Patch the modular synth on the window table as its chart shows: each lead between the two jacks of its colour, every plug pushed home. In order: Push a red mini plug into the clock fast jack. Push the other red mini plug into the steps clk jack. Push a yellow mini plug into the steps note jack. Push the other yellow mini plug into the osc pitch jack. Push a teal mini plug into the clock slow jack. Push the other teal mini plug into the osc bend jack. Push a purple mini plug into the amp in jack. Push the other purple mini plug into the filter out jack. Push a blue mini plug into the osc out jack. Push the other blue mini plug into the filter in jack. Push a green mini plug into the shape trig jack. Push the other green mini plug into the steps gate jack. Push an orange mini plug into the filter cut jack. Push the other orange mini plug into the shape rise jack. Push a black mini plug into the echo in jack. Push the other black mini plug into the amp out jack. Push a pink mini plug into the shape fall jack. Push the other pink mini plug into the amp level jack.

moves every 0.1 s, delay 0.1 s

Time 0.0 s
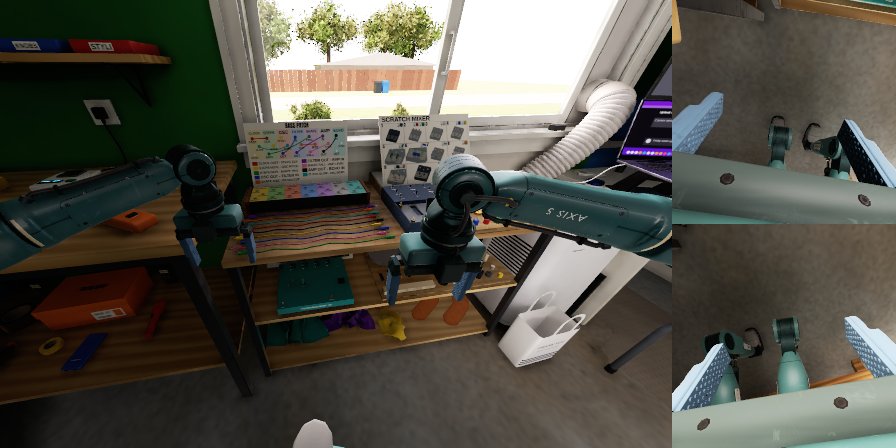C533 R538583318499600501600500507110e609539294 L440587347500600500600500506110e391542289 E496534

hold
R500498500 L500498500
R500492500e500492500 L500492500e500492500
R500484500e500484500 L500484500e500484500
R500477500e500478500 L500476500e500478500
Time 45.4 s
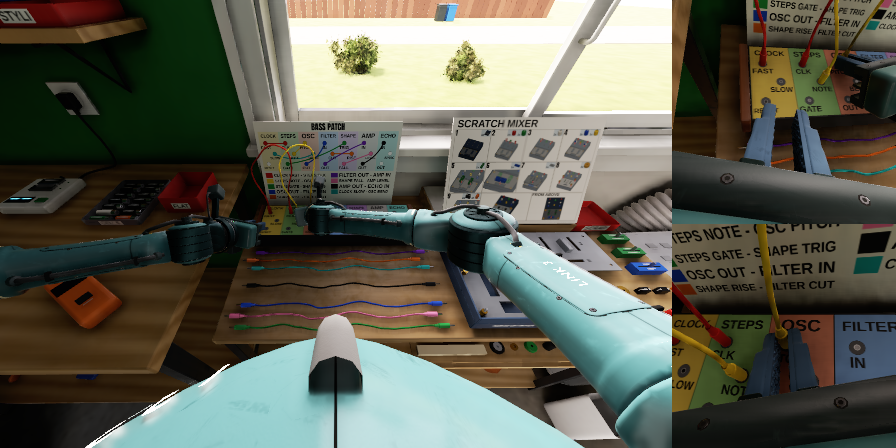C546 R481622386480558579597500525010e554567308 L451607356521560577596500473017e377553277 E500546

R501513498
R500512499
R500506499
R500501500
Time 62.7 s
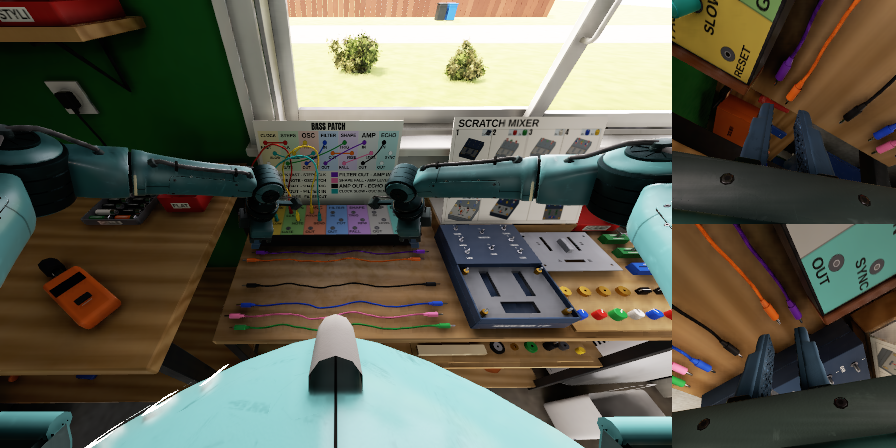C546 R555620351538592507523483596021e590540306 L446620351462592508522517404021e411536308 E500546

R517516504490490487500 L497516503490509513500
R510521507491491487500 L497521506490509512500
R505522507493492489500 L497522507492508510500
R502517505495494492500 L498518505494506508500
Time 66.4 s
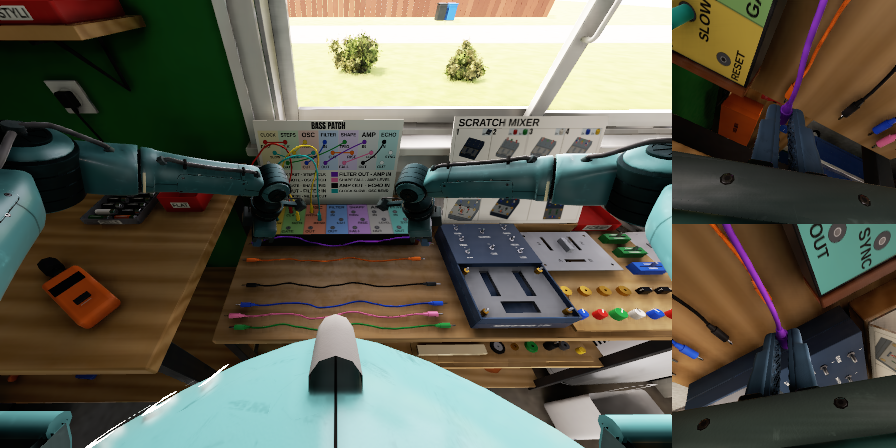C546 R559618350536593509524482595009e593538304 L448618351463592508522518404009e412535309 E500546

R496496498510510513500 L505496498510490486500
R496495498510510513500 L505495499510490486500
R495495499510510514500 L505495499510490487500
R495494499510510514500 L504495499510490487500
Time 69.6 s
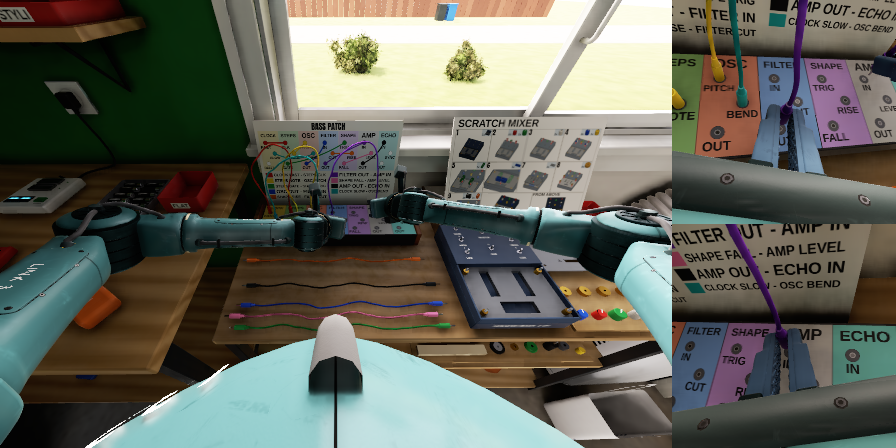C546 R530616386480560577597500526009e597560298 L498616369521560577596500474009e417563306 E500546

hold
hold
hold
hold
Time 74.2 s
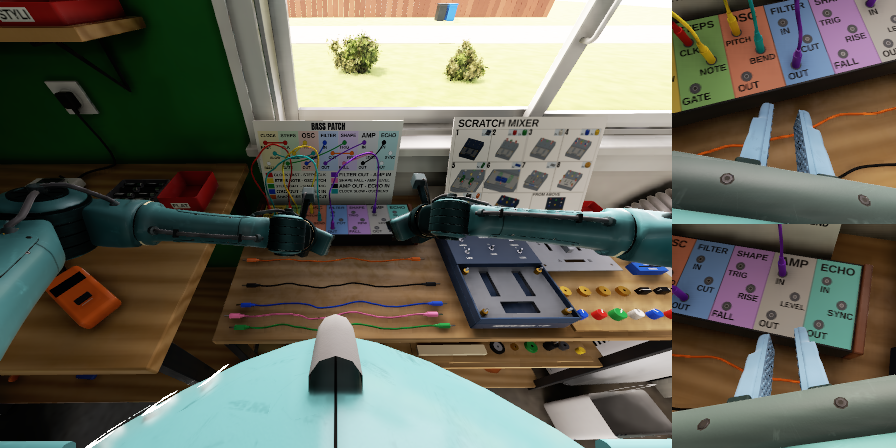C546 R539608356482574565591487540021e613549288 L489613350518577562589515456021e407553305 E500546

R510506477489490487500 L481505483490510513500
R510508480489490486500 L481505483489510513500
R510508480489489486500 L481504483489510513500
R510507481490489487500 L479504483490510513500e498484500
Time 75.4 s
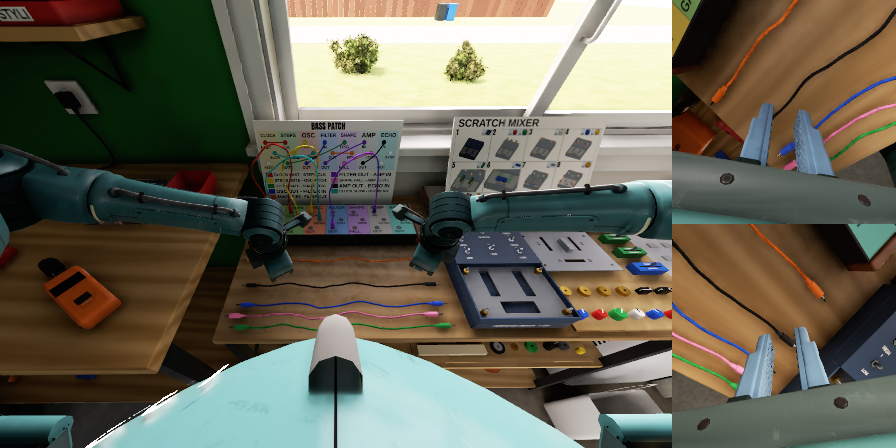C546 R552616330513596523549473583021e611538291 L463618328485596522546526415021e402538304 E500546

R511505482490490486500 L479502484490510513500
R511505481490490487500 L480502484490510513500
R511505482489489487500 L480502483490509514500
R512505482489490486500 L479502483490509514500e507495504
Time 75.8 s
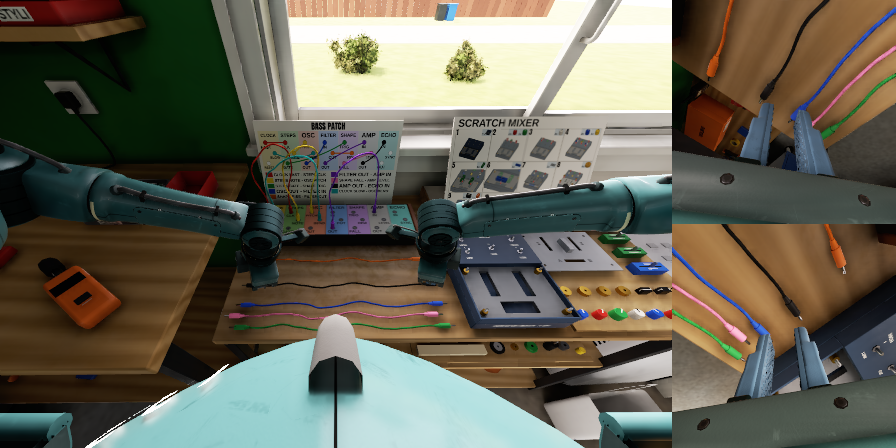C546 R556618323529595512532479592021e607537295 L454619322469594512529521406021e403537304 E500546

R511506483490490486500 L479503485490510513500
R510509485490490486500 L483508488490510513500
R508514488490490487500 L487514490490509513500
R506520493490490488500 L492520494490509512500
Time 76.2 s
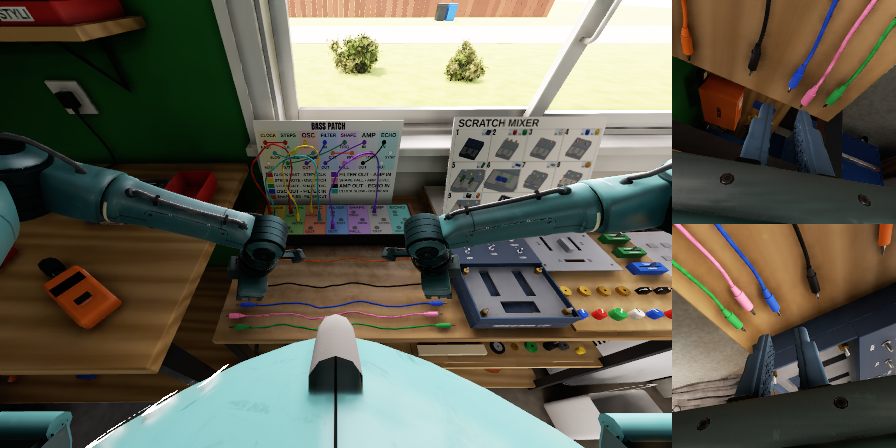C546 R561621316547588504514488598021e602538299 L446622316453588504512511401021e406536306 E500546

R504523497491491489500e475513514 L495522498491508511500
R502520499493493491500 L498519499493507508500
R501514500496496494500 L499513499496504505500
R501507500498498497500 L500506499498502503500
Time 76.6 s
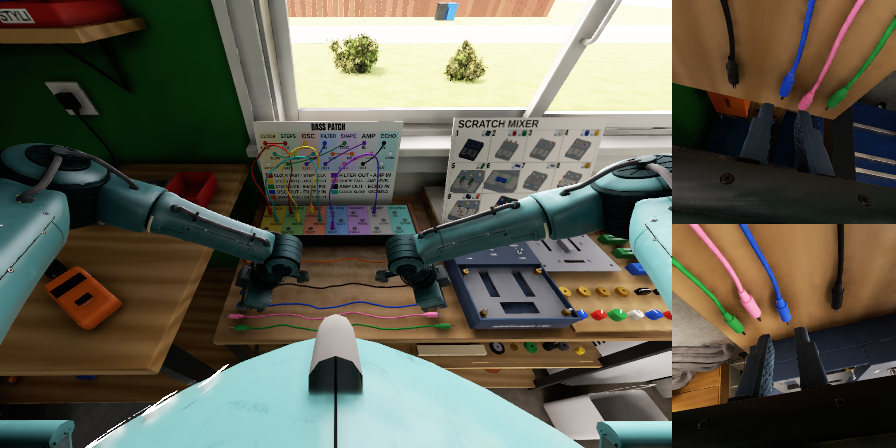C546 R562631315559581500502499600021e592544304 L444630315441581500500501400021e414542309 E500546

L500502500
hold
hold
R500504502501500500496 L499504502501500499496
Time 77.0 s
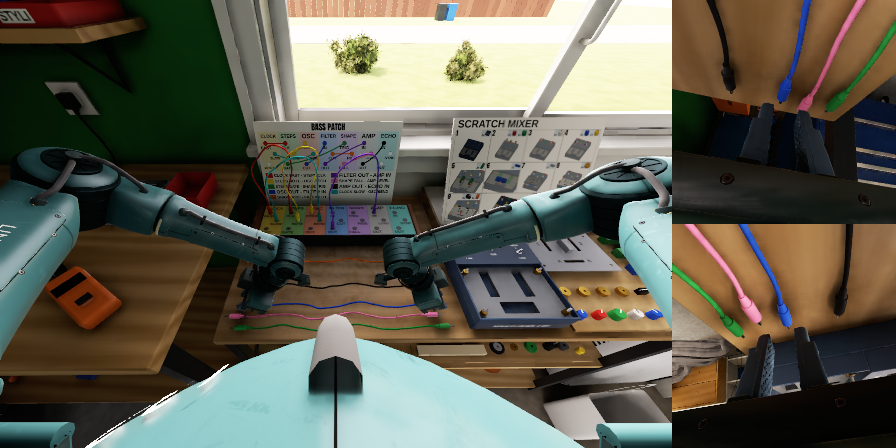C546 R562632315560580499500500600021e591545305 L444631315439579500499500400021e416544310 E500546

R501509503 L499509504
R501511502 L499512503
R500511502 L500512501
R500511501 L500511500
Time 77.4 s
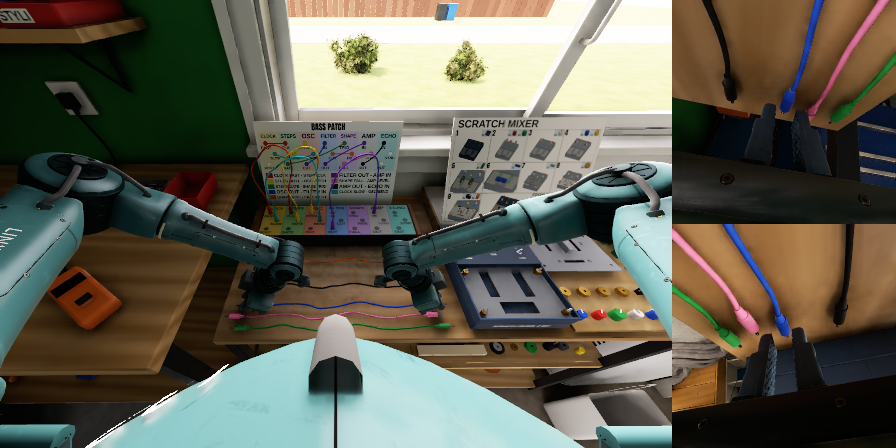C546 R563635316560580500501500600017e590547305 L444635316440580501499500400017e416546310 E500546

R500511500 L500510501
L500507500
hold
R500503500500500500483 L500503500500500499483
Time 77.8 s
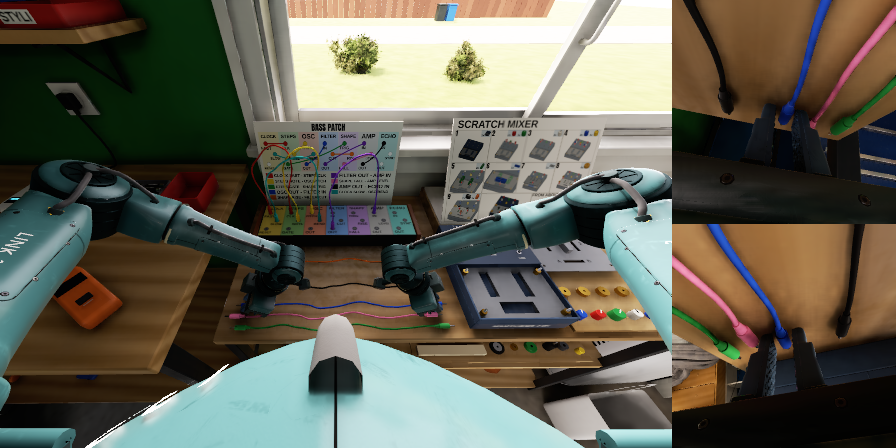C546 R563638316560580500501499600017e589549306 L444638316440580501499501400017e417548310 E500546

hold
hold
hold
hold
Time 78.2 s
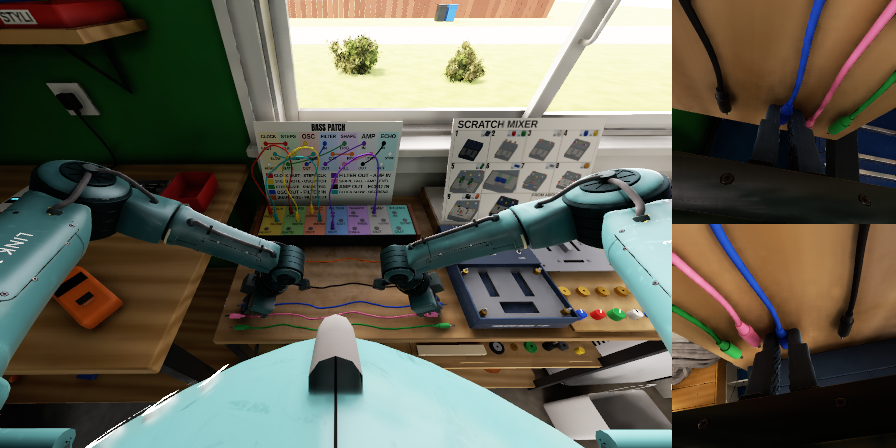C546 R562638316561579500501500600010e589549306 L444638316440580501499500400009e417548310 E500546

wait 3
R500499501 L501499502
R499494501501500502500 L501494502
R498483501501501503500 L502484501502498498500
R497472500503503506500 L503474499504496495500
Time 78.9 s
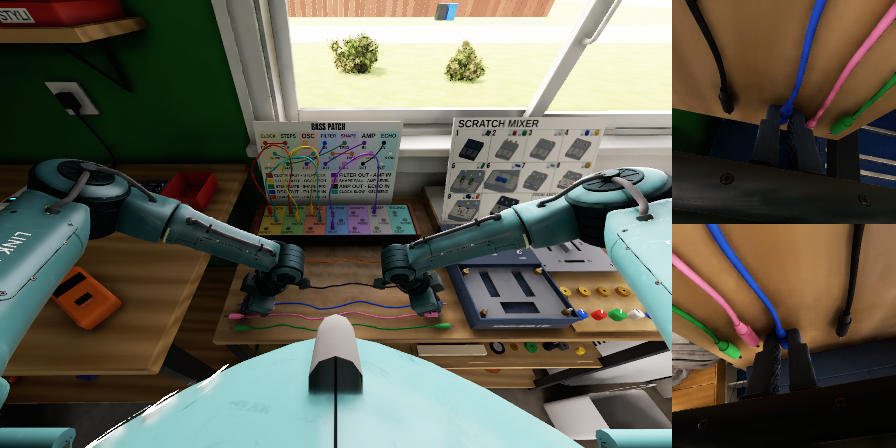C546 R562637315560580500500499600009e589548305 L444637316440580501499500400009e417547310 E500546

R496466500505505510500e523475490 L503468500506494492500e481474494
R496466501507507513500 L504467501508492489500e475475491
R495473503507508515500e517487490 L505472503509491487500e473481487
R494482505508509516500 L504480505509491486500e473488485
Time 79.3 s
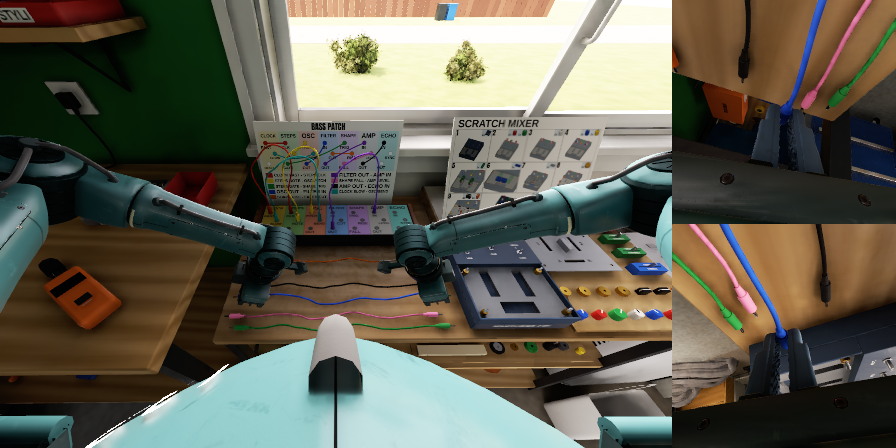C546 R561624316549587503507493599009e598539301 L446625316449586503508508401009e409538307 E500546

R494489507508509517500 L504488507509490486500
R495493508508508517500 L505493507510490486500
R495495509508508516500 L505495508510490487500
R494495508509508516500 L505496508510491486500
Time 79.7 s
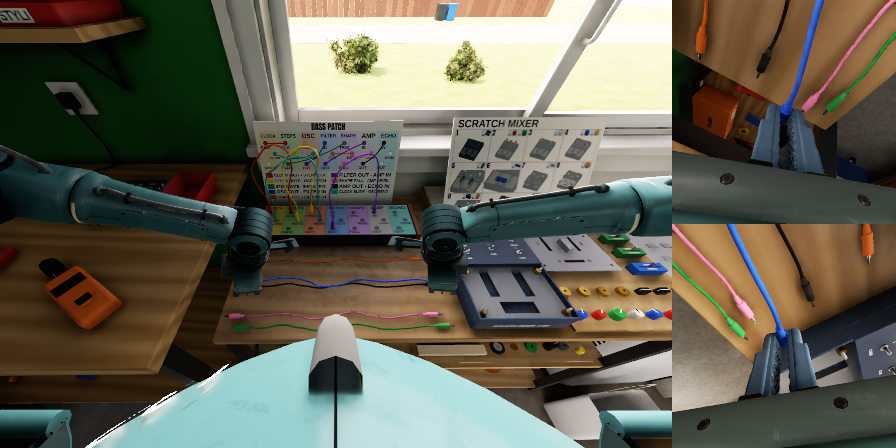C546 R558618319528596508522485596009e609537293 L448619318467594510524518405009e398535301 E500546

R494495508509508516500 L505495509510490486500
R494494508508508516500 L504495508510490486500
R495494509508509516500 L504495508510490486500
R495493509508509516500 L504494509510491486500
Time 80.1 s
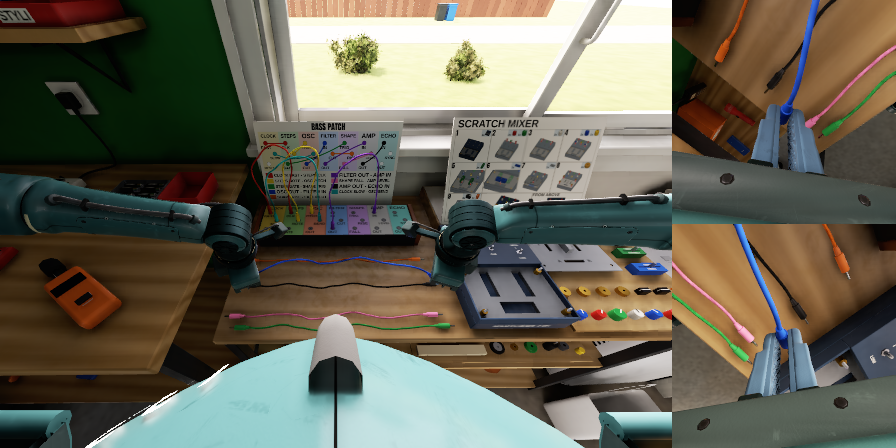C546 R556616322508598518537480591009e617538284 L450616322484597520542525412009e390536295 E500546

R494493509509508516500 L505494509510491486500
R495493509509508516500 L504494509510491486500
R495493509508508517500 L504493509510490486500
R495492509508508517500 L504493509510490486500
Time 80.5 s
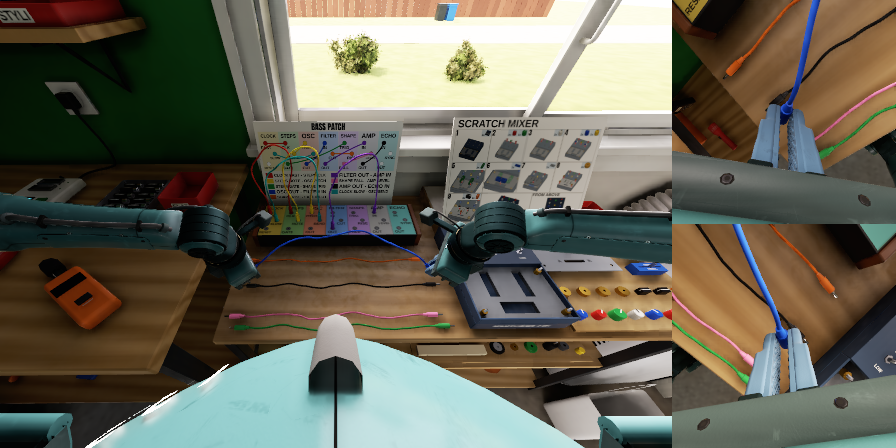C546 R554613326488594531553480583009e624540274 L452614325500595532558526423009e383538287 E500546

R495492509508508516500 L504493509510490486500
R494492509509508516500 L504493509510491486500
R492492510508508516500 L503493508510491486500
R489492513508508515500 L504493509510490487500
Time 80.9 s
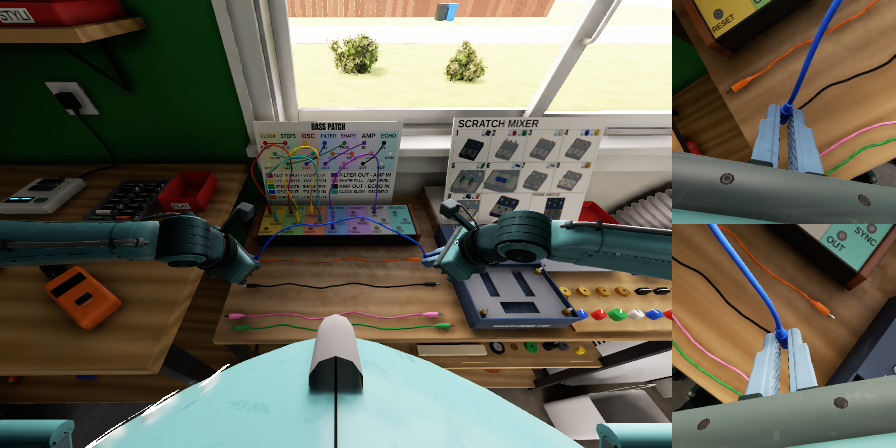C546 R552610330471585544566484573009e628542266 L453611329513588546573522436009e377541280 E500546

R479494520507507513500 L506494511509491487500e495506492
R467496526506505511500e486508528 L510496516509491487500e500507500
R459496531505504509500 L518499524509492488500
R456496533504504508500 L527503531508492489500
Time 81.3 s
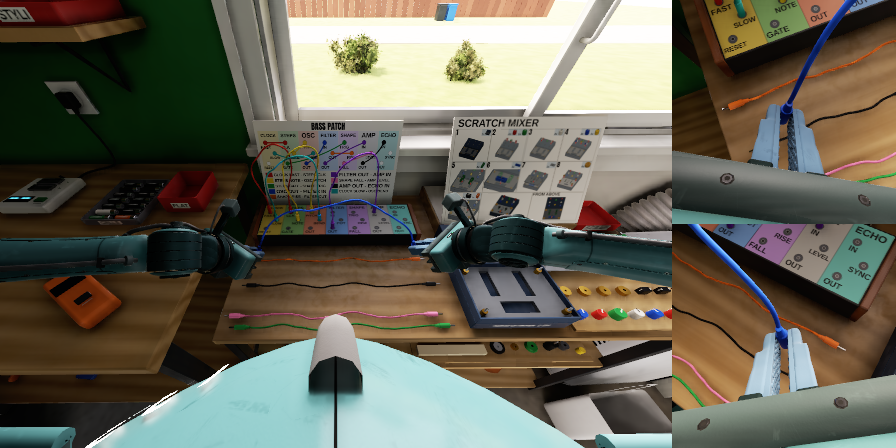C546 R543607337461574555575491565009e626544269 L456608334522577559585515449009e375544277 E500546

R455497533504504508500 L534506536507493490500
R455497534504504508500 L536507539507494491500
R459500534504504506500 L534508539506495492500e530520528
R463504535503503505500e466514530 L530509539505495493500e530517525
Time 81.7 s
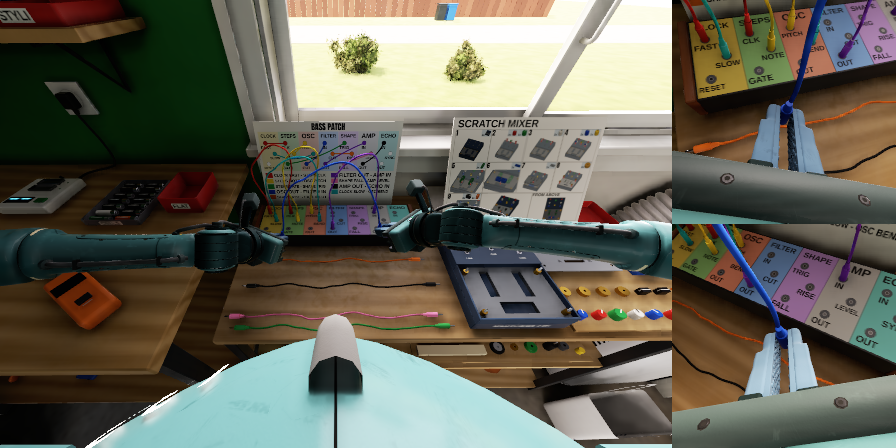C546 R525606351456565561579497561009e615551285 L469610348526567569591506459009e385552288 E500546

R468508536502502503500 L524509539504496495500e528514521
R472511537 L518509536503497496500e525510517
R474513537501501501500 L511508528
R475513537 L506506519501500499500
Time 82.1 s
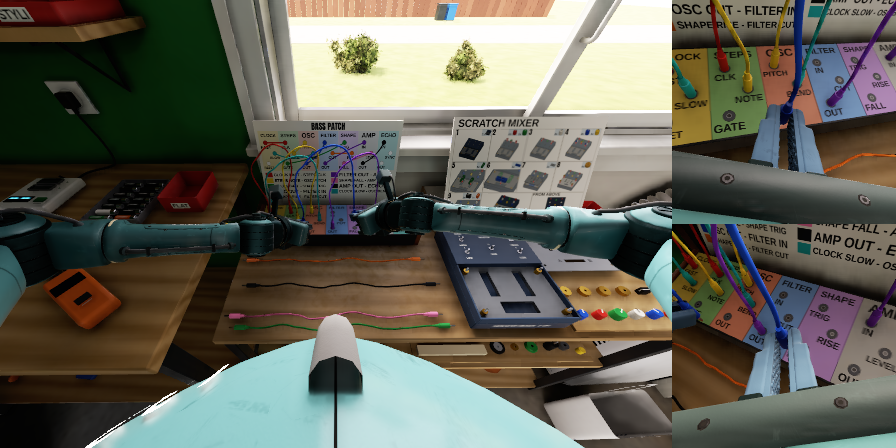C546 R511608366455561565581499558009e601556297 L480614364528561574594500465009e397558297 E500546

R476513536 L503503509501500500500
R477512535501501501500
R482509527
R489506518
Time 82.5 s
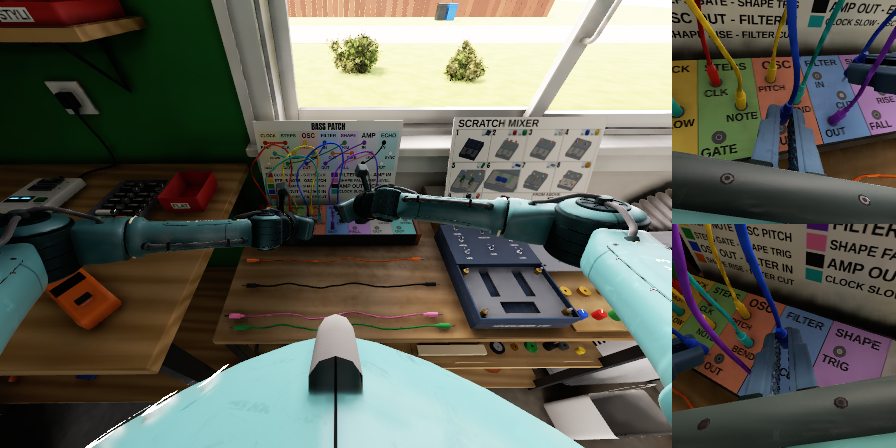C546 R500613381454560566582500557009e585559305 L482615369528560575594500466009e400559299 E500546

R496503509
hold
R500500500
hold
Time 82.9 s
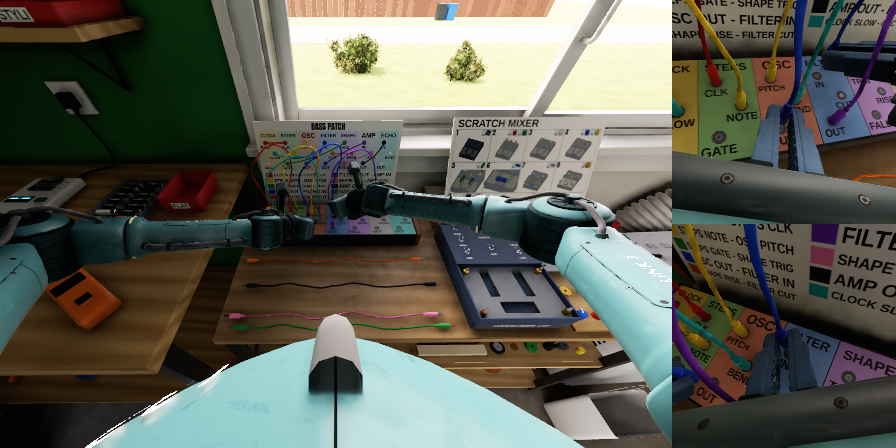C546 R497615386454560566582500557009e580560306 L482615369528560575594500465009e400559299 E500546

hold
hold
hold
hold
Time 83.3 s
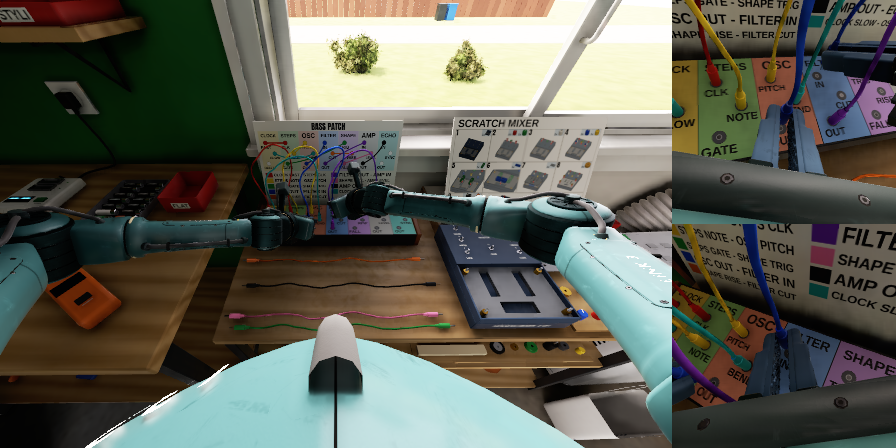C546 R497615386454560566582500557009e580560306 L482615369528560575594500465009e400559299 E500546

hold
hold
R501504500 L501505500
R501508500 L502509500
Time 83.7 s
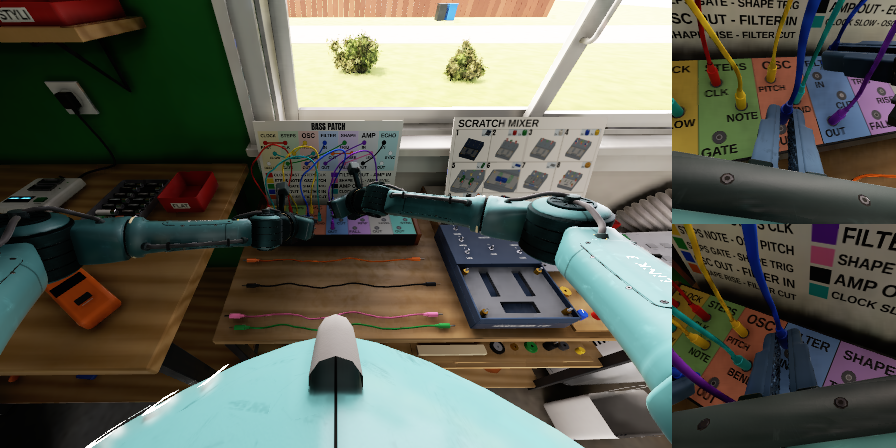C546 R497615386454560566582500557009e580560306 L482615369528560575594500465009e400559299 E500546

R500510500 L502510500
R500508500 L501507500
R500507499 L500506500
R500506500 L500506500
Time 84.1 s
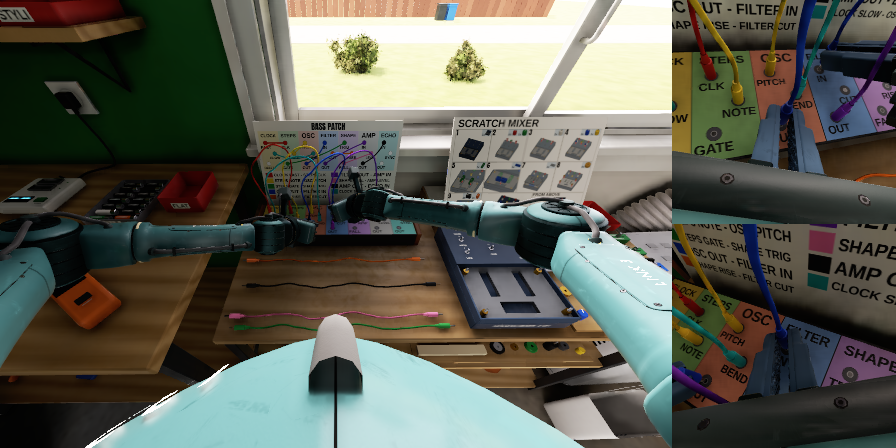C546 R498619386454560566582500557009e579562306 L482619369528560575594500465009e401561299 E500546

hold
L499503500
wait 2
R501507500 L499507500
R501511500 L499511500
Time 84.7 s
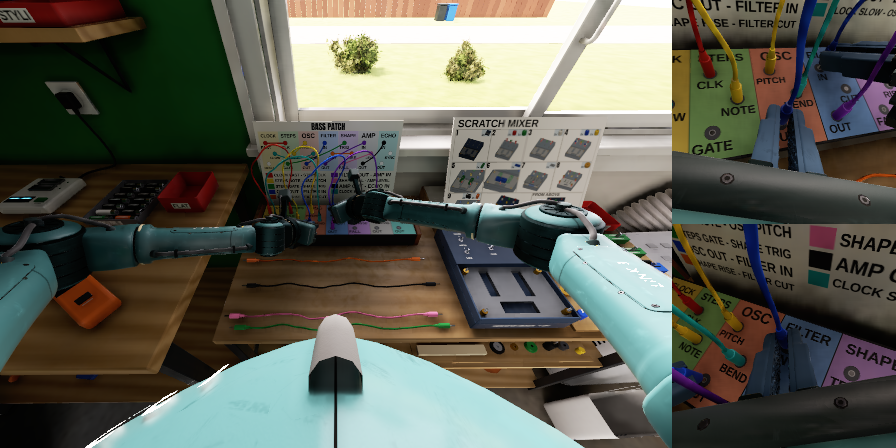C546 R497619386454559566582500557009e579563306 L482620369528559576594500465009e401562299 E500546

R501514499e497503500 L499514499
R501514499499500499500e497502500 L498514499
R501515499 L498515498
R502517499 L499517498
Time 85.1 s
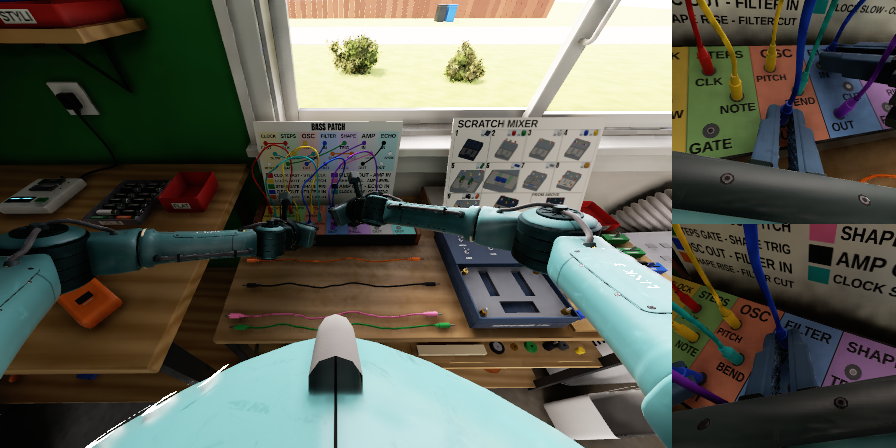C546 R497621387454558567582500557009e578565306 L482622369528558577594500465009e402565299 E500546

hold
R502512499 L499512499
R501506499 L499506500
R501501500 L499501500
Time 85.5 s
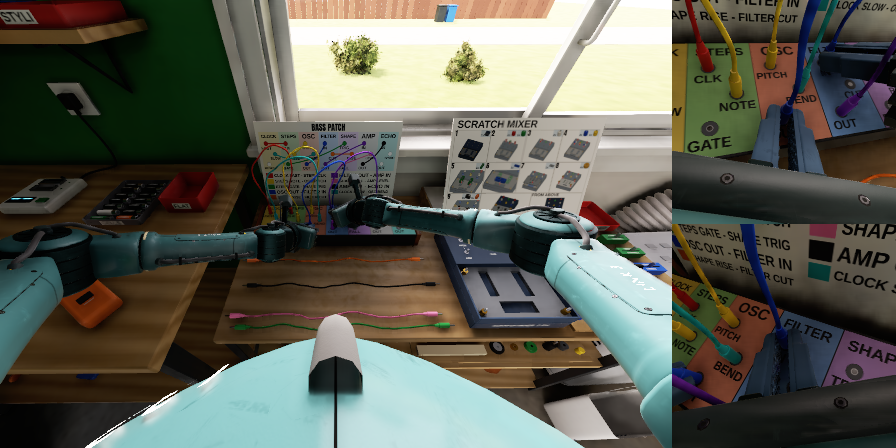C546 R497622387453557567582500557009e578566306 L482623369528557577594500465009e402566299 E500546

R501499500 L499499500
hold
hold
hold
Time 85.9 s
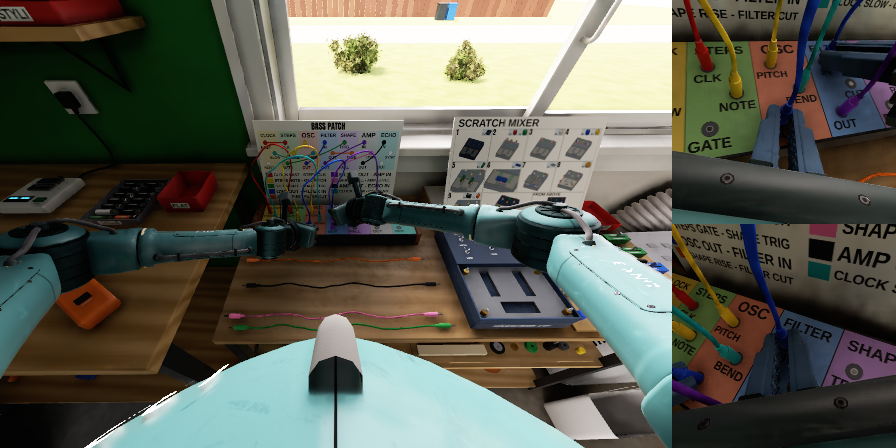C546 R497622386454560566582500557009e578564306 L482622369528560575594500465009e402564298 E500546

R501499500500500500510 L499499500500500500510
R501499500500500500508 L499499500500500500508
hold
hold
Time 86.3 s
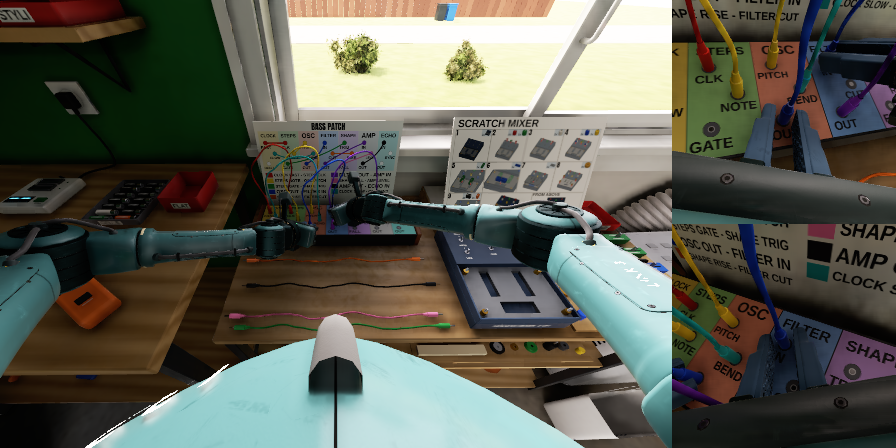C546 R498622386454560566582500557018e578564306 L482622369528560575594500465017e402564298 E500546

hold
R501498497 L499498497
R504496494 L498495493
R508492488500500499500 L495489486499500501500e491490498
R513488482499499498500 L493485479498502503504e486485496
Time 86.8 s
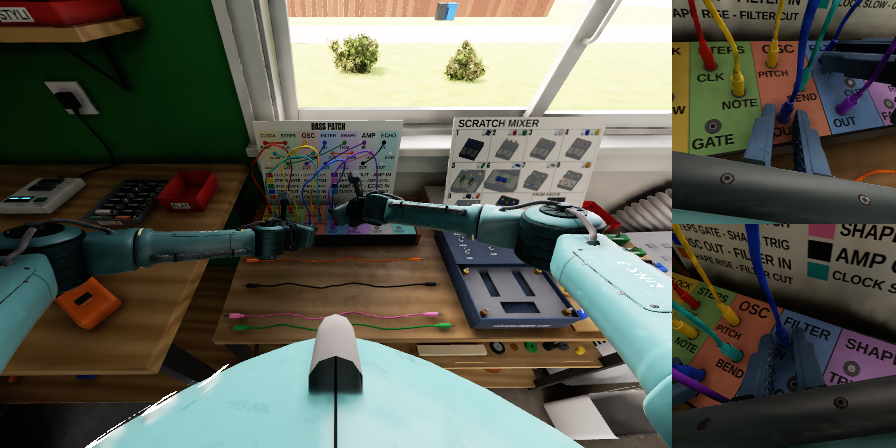C546 R498621385454560566582500557017e580563305 L482621367528560575594500465017e401564298 E500546

R518484474498498496500 L490482473496504506500e483479495
R523483468496497494500 L487483470494506509500e483474495
R526482463495496492500 L487488471492508512500
R528482462495495490500 L487497472490509513500
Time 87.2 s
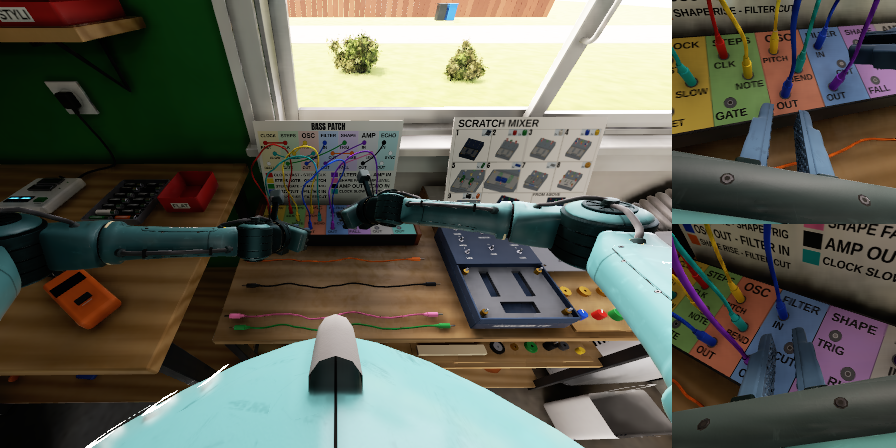C546 R505615375456564563581497559017e591558302 L477614357527565571592505461021e394555296 E500546

R528484461494494489500 L487503474489510514500
R527486462494494489504e525469488 L488505475489510514500
R526492464493494488500 L488505476489510515500
R524499467492493486500 L487505475489510515500
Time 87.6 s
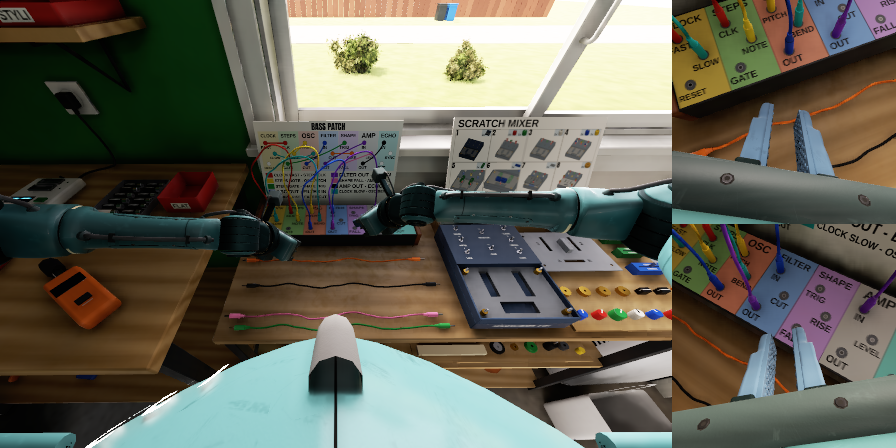C546 R516608359461574555575490566017e603546297 L472614346521579557583516447021e391547295 E500546

R522505470492492485500 L487505475489510514500
R522508472492492485500 L486505475490510514500e503486503
R522509472491492484500 L486505476490510514500e504486504
R522509472491492484500 L487504476489510514500
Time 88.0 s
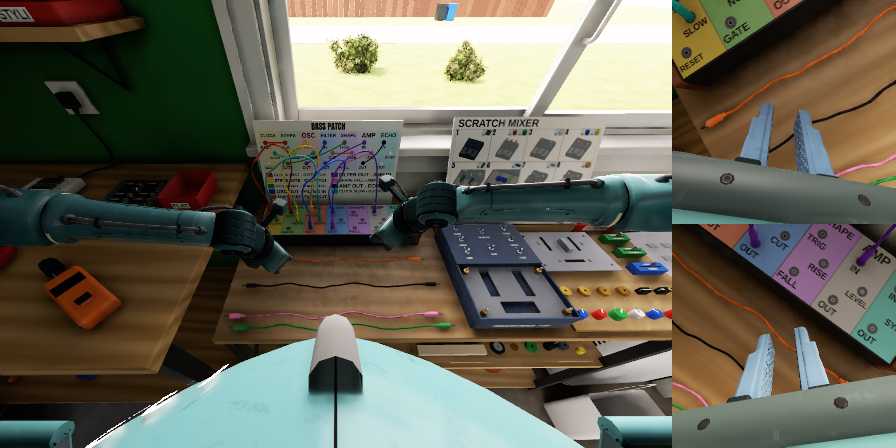C546 R526609346473586543565484574021e607539294 L466616336511590542570523433021e391541296 E500546

R521509472491492484500 L487504476489510514500
R522509473492492484500 L486504475490510515500
R521507473492492484500 L486503475490510515500
R522507473492492484500 L486503475489510514500
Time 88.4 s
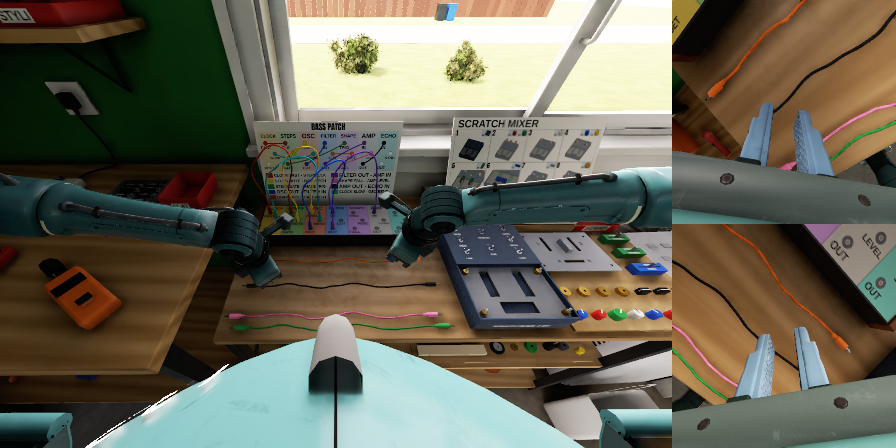C546 R535613334489595530552480583021e608535294 L460618326497596529554526420021e393537298 E500546

R522507473491492485500e495490503 L486503476489509514500
R522508473491492485500e496492503 L486503476490509514500
R522507473492492484500 L486503476490510514500e514494509
R522507472492492484500 L486502476490510514500
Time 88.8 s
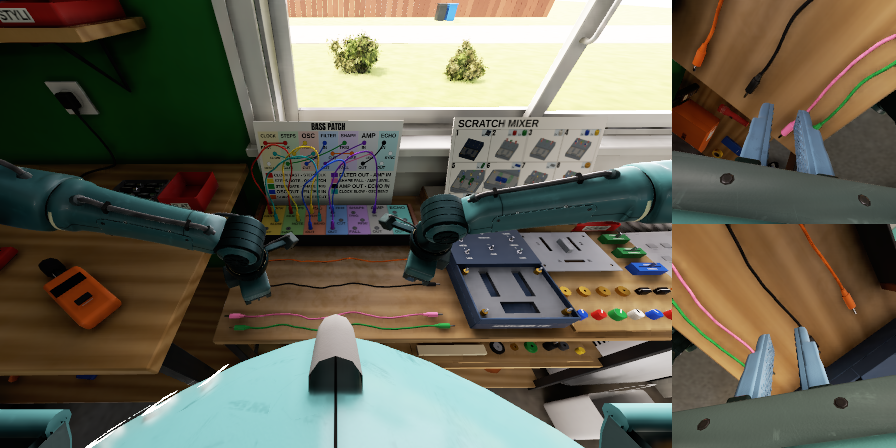C546 R544616323508598518537481591021e607531295 L454619316480597516537523410021e397535300 E500546

R522506473492492484500 L485502476490510515500
R522506473492492484500 L485503477489510515500
R522506473492492484500 L488507480489510514500
R522507475492493485500 L490512485490509514500
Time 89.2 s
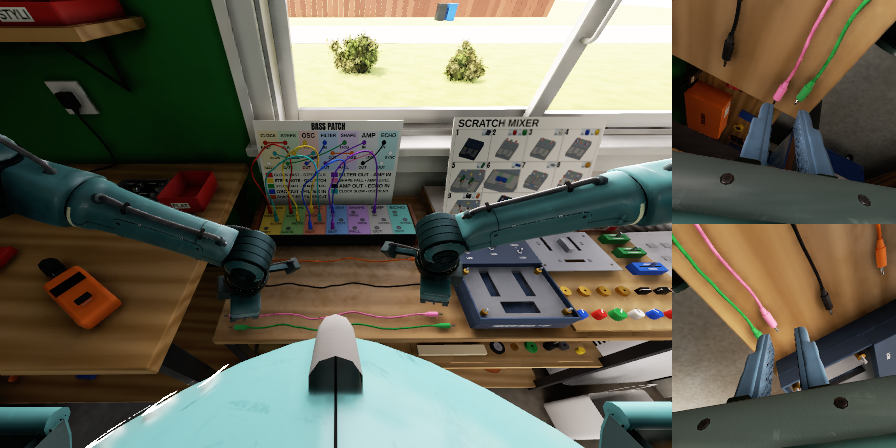C546 R553618311528595509522484596021e604531297 L448620306461592507519515403021e403533304 E500546

R518510479492493485500e490516508 L493518490491509513500
R514515484492493485500 L495522496491508512500
R509520491492493486500 L497521499493507510500
R505522497493493488500 L499515500496505507500
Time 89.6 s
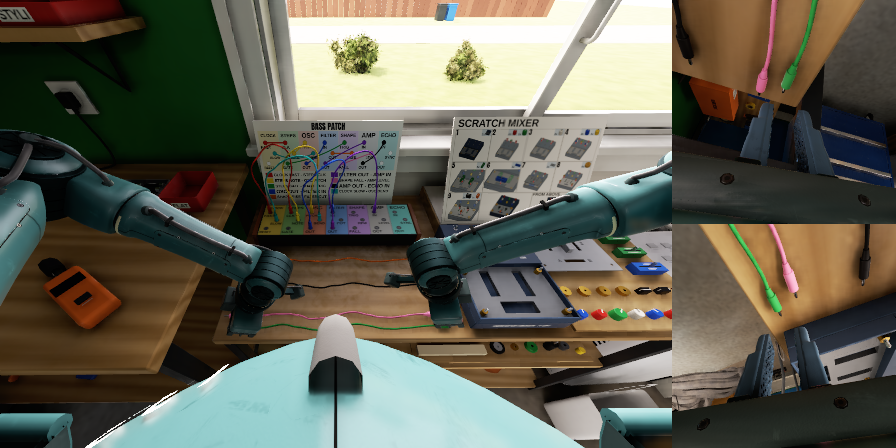C546 R561622302548588502509493599021e599536300 L444627301445584501504504400021e412539309 E500546

R502519499495495490500 L500507499498502503500
R501514499497497493500 L500502500
hold
R500502500
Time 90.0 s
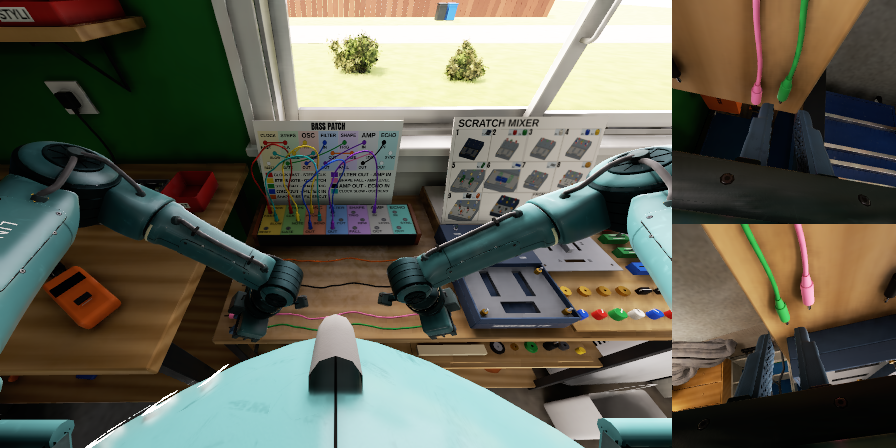C546 R562630301560580500501500600021e590542305 L444631301440580500500500400021e417543310 E500546

hold
hold
R501505502500499500496 L499505501500501500496
R502511504 L499510502
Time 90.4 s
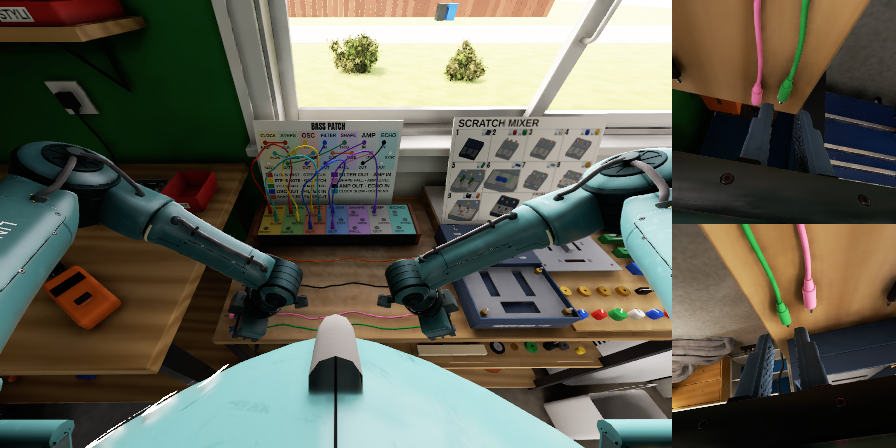C546 R562631301560580500501500600021e590543306 L444631301440580500500500400021e417543310 E500546

R501513503500500501500 L500512502
R500512501e502512498 L500511502500501500500e501512498
R500511500e503514496 L500511501e498514498
R500510500e503514497 L500510500e497515496
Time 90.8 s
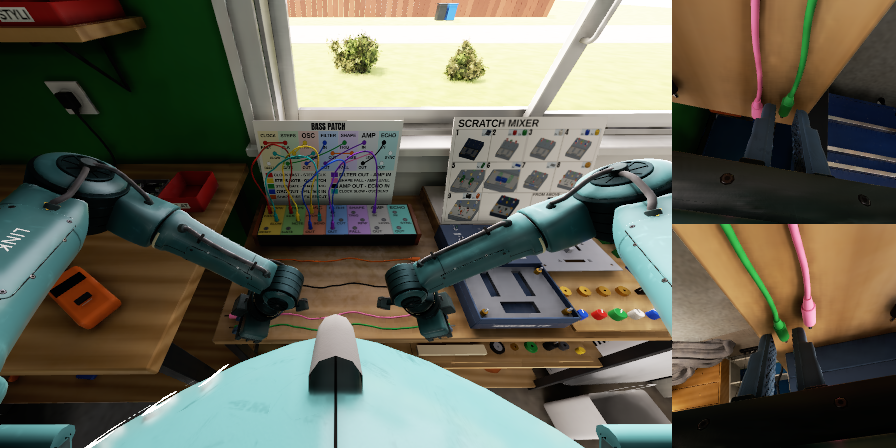C546 R563636302560580500500500600017e590546305 L444636302440580501499500400017e417546310 E500546

R500506500e501508498 L500506500e498509498
Re501504499 L499503500e500503499
R500503500500500500483 L499503500500500500483
hold
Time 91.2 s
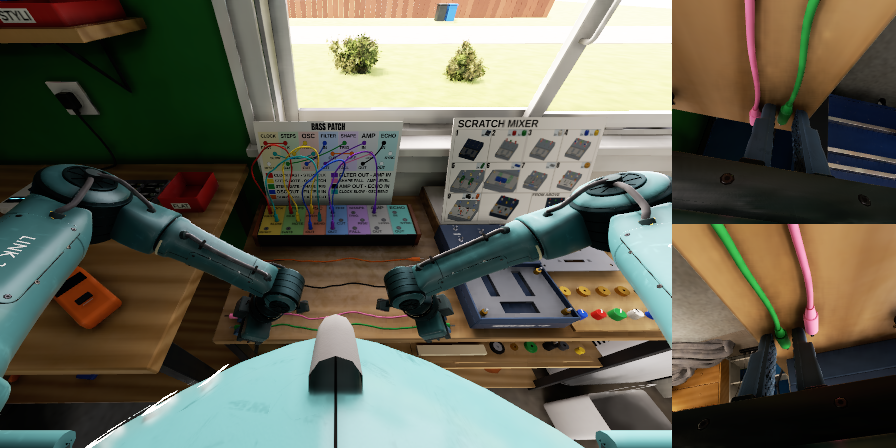C546 R563637303560580500500500600017e591550305 L444637302440580501498500400017e417550310 E500546

hold
hold
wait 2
R500499501 L500499500
R500494501500500501500 L500494500500499499500
